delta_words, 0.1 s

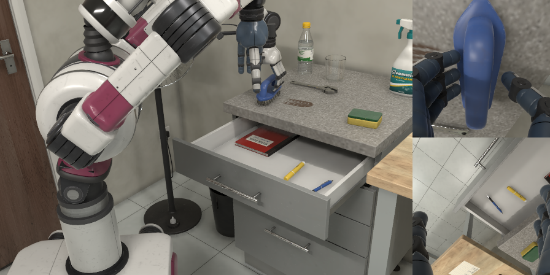R 95 388 1099, 0 100 0, -3 0 100, 126, tips 0 -75 145, 23 74 147, 0 74 147, -23 74 147. L 190 588 1570, 0 100 0, -86 0 51, 48, tips 0 34 145, 23 -32 147, 0 -32 147, -23 -32 147. Camera 1518, -3 45 89, 100 7 0

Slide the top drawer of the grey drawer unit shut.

R left 3 down 17 near 3 ccw 3 tipright 1t500506500i500494500m500494500r500494500 L up 17 open 3t500504500i500496500m500496500r500495500
